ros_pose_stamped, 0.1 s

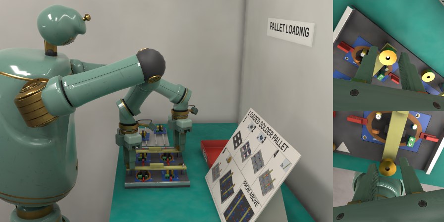R 340 -14 57, 0 0 -100, 35 -94 0, 34. L 549 127 56, 0 0 -100, 35 -94 0, 34. Base. Camera 263 -1253 611, 16 95 -28, 99 -16 1
right_pose: {position: {x: 0.3400, y: -0.0139, z: 0.0567}, orientation: {x: 0.984, y: 0.178, z: 0.000, w: 0.001}}
right_gripper: {position: 0.0341}
left_pose: {position: {x: 0.5490, y: 0.1269, z: 0.0564}, orientation: {x: 0.984, y: 0.177, z: -0.002, w: 0.002}}
left_gripper: {position: 0.0341}
base: {forward: 0.0000, left: 0.0000, turn_left: 0.000}

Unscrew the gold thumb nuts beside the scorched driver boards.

right_pose: {position: {x: 0.3396, y: -0.0136, z: 0.0563}, orientation: {x: 0.998, y: -0.066, z: 0.002, w: 0.002}}
left_pose: {position: {x: 0.5485, y: 0.1276, z: 0.0565}, orientation: {x: 0.998, y: -0.067, z: 0.002, w: 0.002}}
base: {forward: 0.0001, left: -0.0001, turn_left: 0.000}
